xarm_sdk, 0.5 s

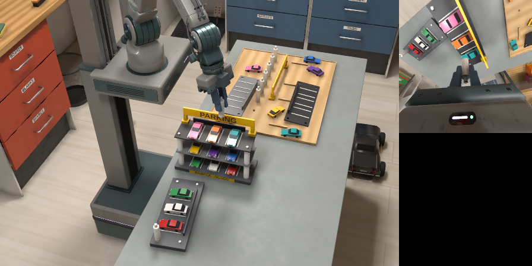R 462 -323 1111, 22 -9 -97, 41 91 0, 17. Base. Camera 800 -1412 2041, -26 69 -67, 95 32 -4
arm.set_servo_cartesian([462.2, -322.7, 1110.6, 179.7, 13.9, 156.0])
arm.set_gripper_position(130)
base.move(0.0, 0.0, 0.0)

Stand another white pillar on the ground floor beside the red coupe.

arm.set_servo_cartesian([449.8, -469.4, 1077.5, 179.8, 14.1, 149.4])
arm.set_gripper_position(0)
